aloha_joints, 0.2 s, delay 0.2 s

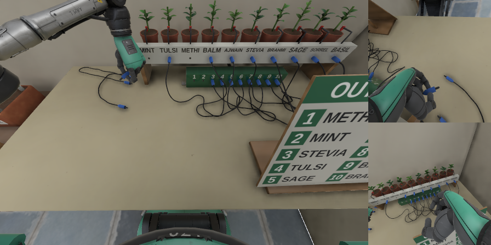R joints 97 82 -19 119 -75 107 -90, 365 -289 426, 21 61 -76, 83 -52 -20, 14, tips 17 26 106, 17 68 108, 6 43 74, -10 41 66, -22 39 60. L joints 103 30 -84 63 -83 106 87, 588 219 114, 18 45 -88, 60 65 46, 2, tips 18 -34 106, 18 -57 108, 6 -45 63, -10 -43 56, -22 -42 51. Torso joints 177. Base. Head 0 43. Camera 171 0 409, 57 0 -82, 0 -100 0
[1.805, 0.530, -1.470, 1.107, -1.450, 1.842, 1.519, 0.02, 0.018, -0.034, 0.106, 0.018, -0.057, 0.108, 0.006, -0.045, 0.063, -0.010, -0.043, 0.056, -0.022, -0.042, 0.051, 1.687, 1.430, -0.338, 2.076, -1.312, 1.868, -1.564, 0.15, 0.017, 0.026, 0.106, 0.017, 0.068, 0.108, 0.006, 0.043, 0.074, -0.010, 0.041, 0.066, -0.022, 0.039, 0.060, 0.177, 0.000, 0.000, 0.000, 0.001, 0.750]

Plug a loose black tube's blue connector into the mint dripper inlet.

[1.826, 0.543, -1.481, 1.213, -1.493, 1.860, 1.290, 0.00, 0.018, -0.039, 0.104, 0.020, -0.051, 0.105, 0.006, -0.045, 0.063, -0.010, -0.043, 0.056, -0.021, -0.042, 0.051, 1.687, 1.430, -0.338, 2.077, -1.312, 1.868, -1.563, 0.15, 0.017, 0.027, 0.105, 0.017, 0.068, 0.108, 0.006, 0.043, 0.074, -0.010, 0.040, 0.065, -0.021, 0.039, 0.060, 0.177, 0.000, 0.000, 0.000, 0.000, 0.749]
